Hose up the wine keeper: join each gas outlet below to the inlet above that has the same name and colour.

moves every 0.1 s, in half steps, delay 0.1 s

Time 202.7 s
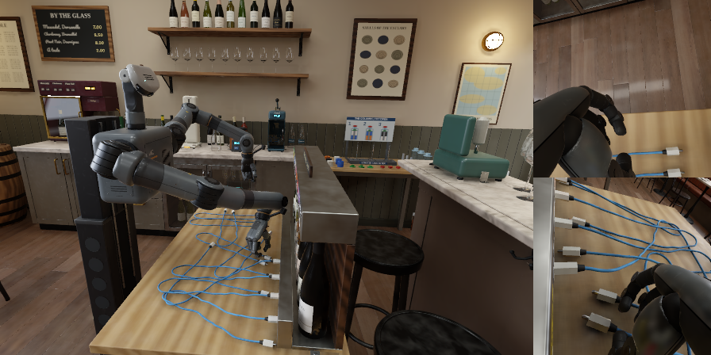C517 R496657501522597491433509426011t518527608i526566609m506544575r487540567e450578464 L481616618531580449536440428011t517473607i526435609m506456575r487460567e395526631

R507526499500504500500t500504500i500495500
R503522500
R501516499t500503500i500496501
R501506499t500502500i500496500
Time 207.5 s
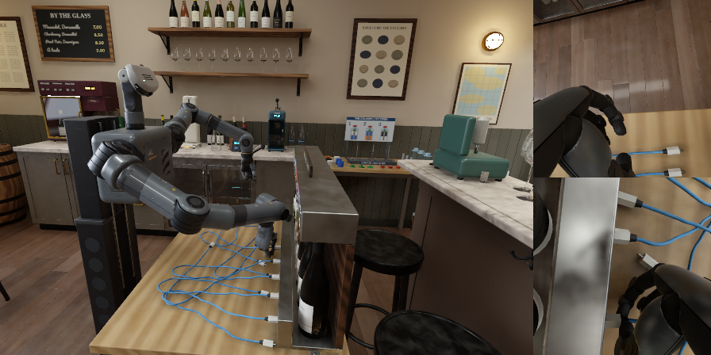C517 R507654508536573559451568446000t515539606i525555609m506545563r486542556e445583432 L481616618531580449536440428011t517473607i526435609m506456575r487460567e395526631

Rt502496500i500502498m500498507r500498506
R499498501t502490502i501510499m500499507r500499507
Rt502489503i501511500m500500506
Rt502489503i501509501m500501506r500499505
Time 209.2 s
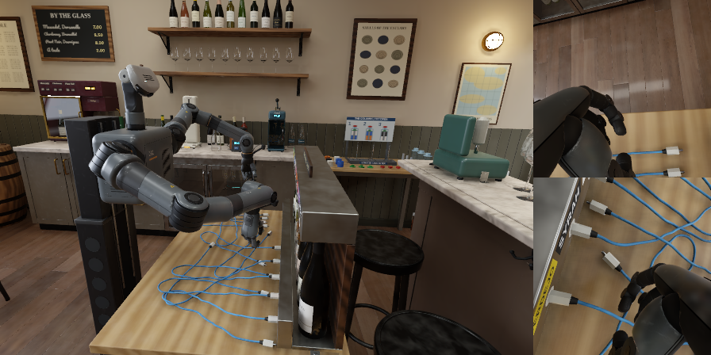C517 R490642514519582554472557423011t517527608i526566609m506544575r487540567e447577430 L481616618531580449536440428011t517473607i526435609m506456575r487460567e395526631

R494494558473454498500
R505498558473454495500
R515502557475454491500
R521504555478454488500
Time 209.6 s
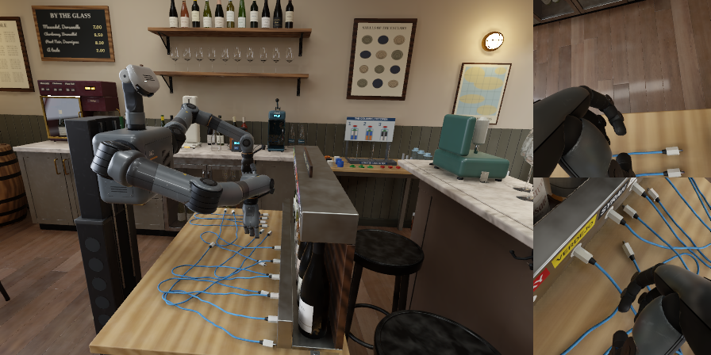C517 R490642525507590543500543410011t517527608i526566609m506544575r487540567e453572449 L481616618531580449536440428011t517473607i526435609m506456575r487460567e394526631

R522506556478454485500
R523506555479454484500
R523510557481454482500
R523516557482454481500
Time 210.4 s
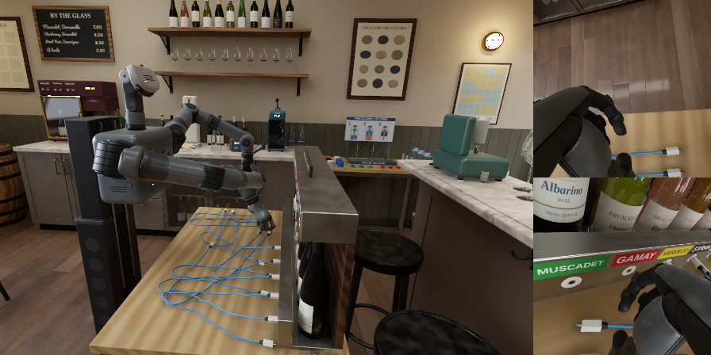C517 R499653546510597521564511424011t517527608i526566609m506544575r487540567e450569479 L481616618531580449536440428011t517473607i526435609m506456575r487460567e394526631

R501528501500494494500e490526501
hold
hold
hold
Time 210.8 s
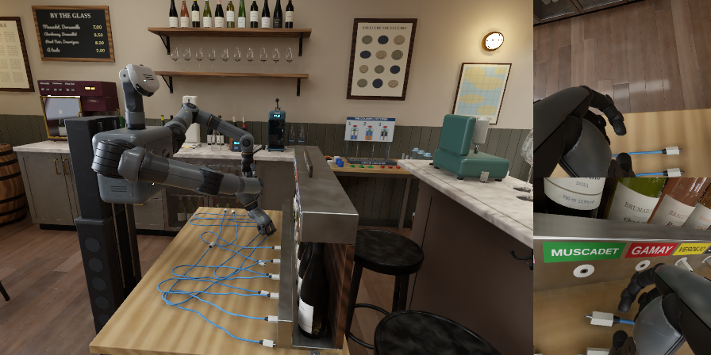C517 R500656547511597522566509425011t517527608i526566609m506544575r487540567e448572479 L481616618531580449536440428011t517473607i526435609m506456575r487460567e395526631

hold
hold
R500502497
hold
R499500499
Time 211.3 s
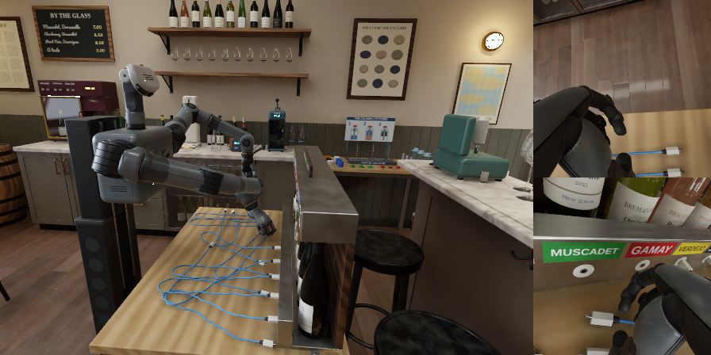C517 R500657546511597522566509425011t517527608i526566609m506544575r487540567e448573479 L481616618531580449536440428011t517473607i526435609m506456575r487460567e395526631

hold
hold
R504512499
R509522497t500502500i500497500
R509524497t500504500i500495500
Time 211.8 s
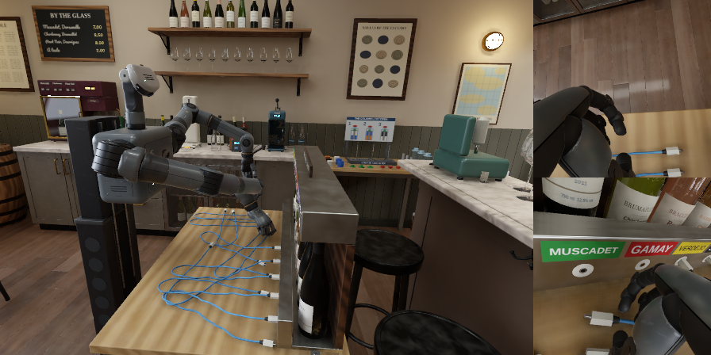C517 R500658546511597522566509425011t517527608i526566609m506544575r487540567e448574480 L481616618531580449536440428011t517473607i526435609m506456575r487460567e395526631

R504520499i500495500
R500514500t500503500i499495500
Ri499495500
Rt500502500i499495500
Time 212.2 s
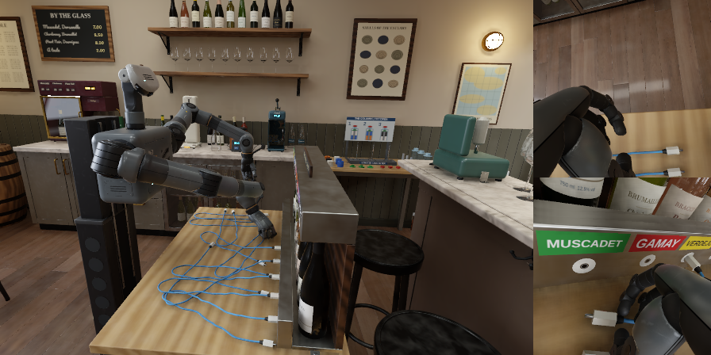C517 R501661546511597522566510425004t517530608i525559609m506544575r487540567e447575480 L481615617531580449536440428011t517473607i526435609m506456575r487460567e395526631

Rt501503500i500495500
Rt501504500i500495500
Rt500504500i499495500
Rt500501499i500498499
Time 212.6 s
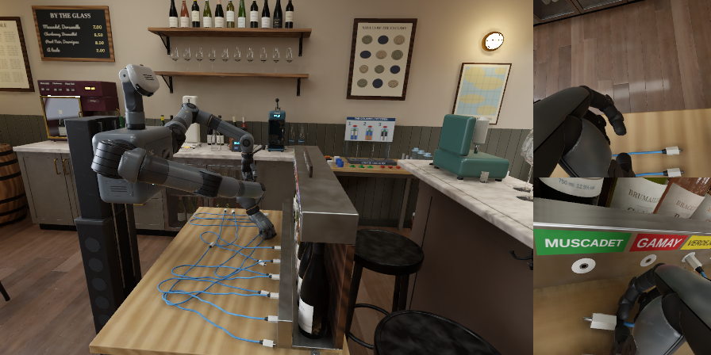C517 R501661545511597522566509425000t517534608i525554609m506544575r487540567e447575480 L481616617531580449536440428011t517473607i526435609m506456575r487460567e395526631

Rt501508497i499493496m500500497r500500498
R497502503t502513494i499488493r500500497
R497488500500502503500t502513494i499488493m500500497
R496472496501508504500m500500497r500500497
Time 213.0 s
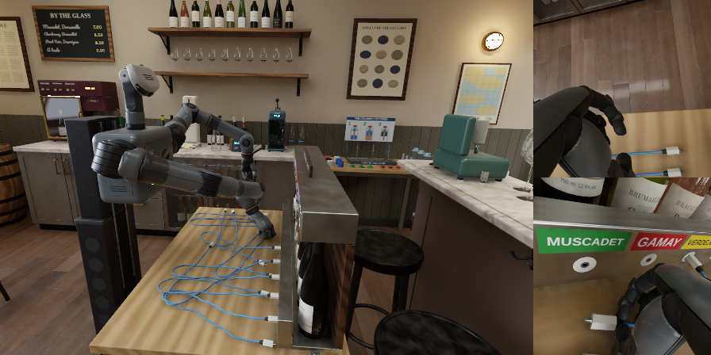C517 R501661546511597522566509425000t516535607i524552609m506544572r487540564e447574480 L481616618531580449536440428011t517473607i526435609m506456575r487460567e395526631

R493468490507524513500t502509496i499491495m500500497r500500497
R489474485512540519500t502506498i499494497m500500497
R489484483515548522500m500500497r500500497
R488490484518550522500m500500497
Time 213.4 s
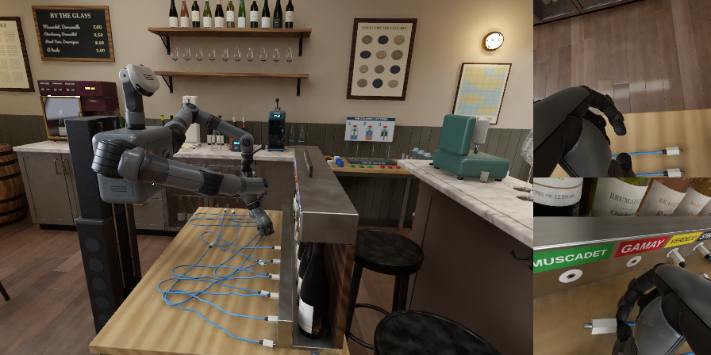C517 R499655544506596526547520414000t516535607i524552609m506544569r487540561e448573478 L481616618531580449536440428011t517473607i526435609m506456575r487460567e395526631

R487494483521550519500m500500497r500501497
R487496483522548518500
R487496483522548515500m500500497r500501498e509508462
R487496483524548514500
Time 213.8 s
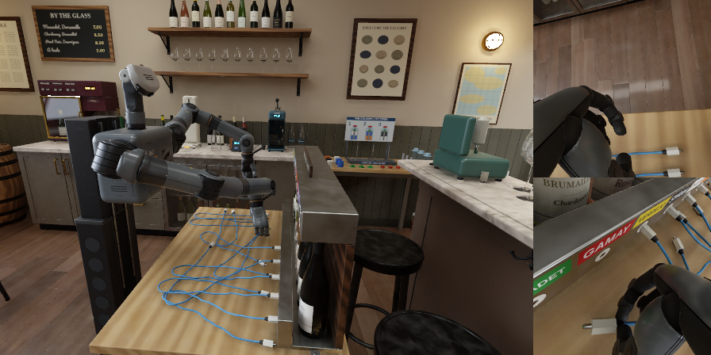C517 R496654541505592539508538408000t515535608i524552609m506544566r487541558e450575471 L481616618531580449536440428011t517473607i526435609m506456575r487460567e395526631

R488498484525548512500t503507497i500493496m500501498r500501499
R485500484525550509500t503509496i499492495
R484500482527550505500t503507497i500493496r500501499
R484498480525546504500
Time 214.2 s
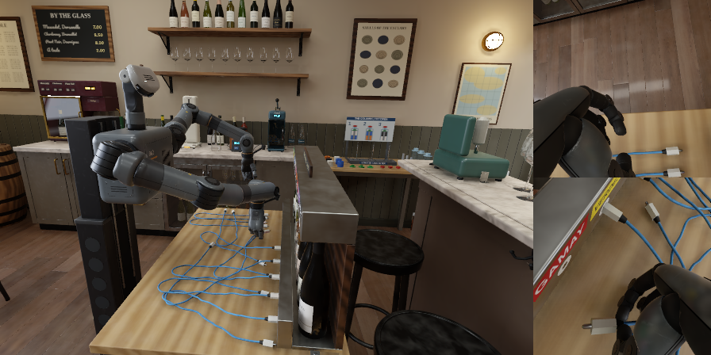C517 R494653538515584552472554421000t516535608i524552609m506545563r487542557e450580459 L481616618531580449536440428011t517473607i526435609m506456575r487460567e394526631

R483498475521536502500
R480500472515526502500
R485500481507514502500
hold
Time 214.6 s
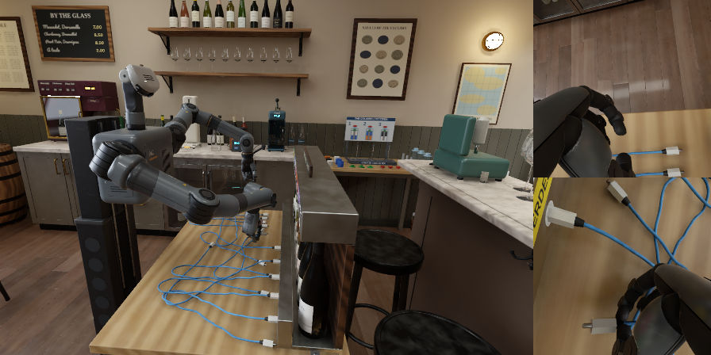C517 R490653532528577557453563439000t516535608i524552609m506545563r486543556e448585447 L481616617531580449536440428011t517473607i526435609m506456575r487460567e395526631

hold
hold
hold
hold
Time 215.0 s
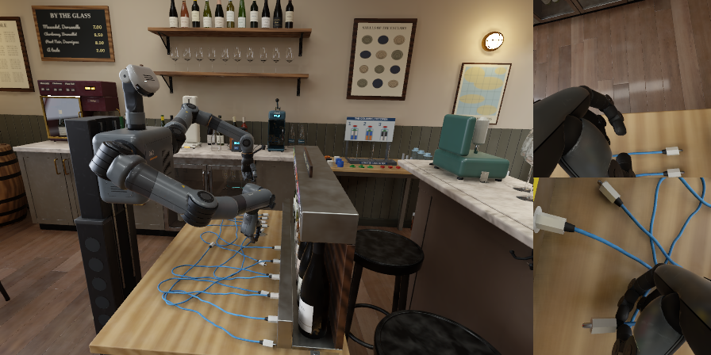C517 R490653532528577557453563438000t516535608i524552609m506545563r486543556e448584447 L481616618531580449536440428011t517473607i526435609m506456575r487460567e395526631

R521502497503502500500
R543504496503506500500
R554506496501508501500
R555506495501506501500
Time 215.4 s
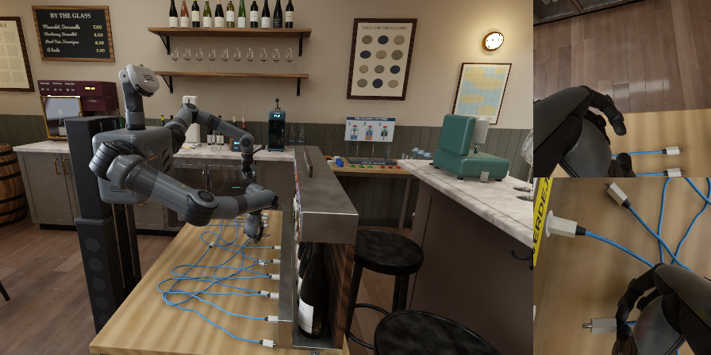C517 R496654532529577557451563440000t516535608i524552609m506545563r486543556e448584450 L481616618531580449536440428011t517473607i526435609m506456575r487460567e394526631

R545504496501504501500
R533502497501504501500
R521500497
R516498499501502499500
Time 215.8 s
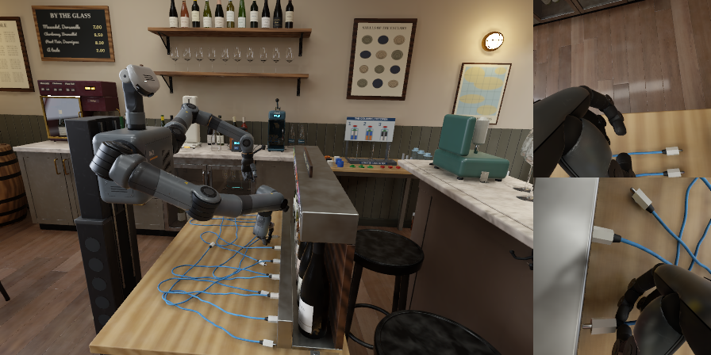C517 R505655531530577557448563443000t516535608i524552609m506545563r486543556e449582455 L481616618531580449536440428011t517473607i526435609m506456575r487460567e394526631

R516496499505502493500
R519496496505502490500t503508497i500492496
R523496495503500492500t503509496i499491495
R524496497502500493500t503510495i499489493
